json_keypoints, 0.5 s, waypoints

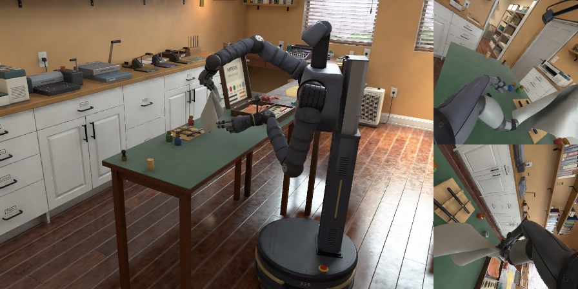R 568 -107 1047, -29 -59 -75, 90 -44 0, 0, tips 14 38 124, 23 47 125, 7 48 126, -10 42 56, -22 42 51. L 476 -13 894, 86 -40 -31, -42 -91 -1, 71, tips 15 -4 124, 24 -90 125, 7 -90 125, -10 -40 66, -21 -39 60. Base. Camera 140 1823 1510, 18 -91 -37, -98 -21 3
{"right": {"points": [603.4, -35.8, 1137.3, 559.3, -102.2, 1047.0, 577.3, -111.1, 1047.0], "thumb": [13.5, 37.6, 124.1], "index": [23.5, 46.8, 124.6], "middle": [6.8, 48.2, 126.0], "ring": [-10.4, 42.4, 56.0], "little": [-21.9, 41.6, 50.8]}, "left": {"points": [372.4, 34.4, 931.9, 456.9, -54.4, 893.7, 495.2, 28.5, 894.9], "thumb": [14.9, -3.5, 124.3], "index": [23.8, -90.0, 125.1], "middle": [6.5, -89.8, 125.2], "ring": [-9.7, -40.4, 65.9], "little": [-21.4, -39.0, 59.8]}, "base": [0.0, 0.0, 0.000]}

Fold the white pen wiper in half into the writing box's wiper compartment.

{"right": {"points": [609.6, -42.7, 1137.6, 560.1, -103.5, 1046.3, 577.1, -114.0, 1046.2], "thumb": [18.2, 65.2, 111.2], "index": [18.7, 33.6, 118.2], "middle": [3.9, 32.6, 116.4], "ring": [-10.6, 42.7, 55.9], "little": [-21.3, 41.0, 51.3]}, "left": {"points": [369.3, 19.8, 930.7, 458.7, -64.5, 893.4, 492.3, 20.1, 893.9], "thumb": [14.9, -3.2, 124.3], "index": [23.8, -90.5, 125.1], "middle": [6.8, -90.5, 125.2], "ring": [-9.8, -40.3, 66.0], "little": [-21.2, -39.3, 60.0]}, "base": [0.0, 0.0, 0.001]}
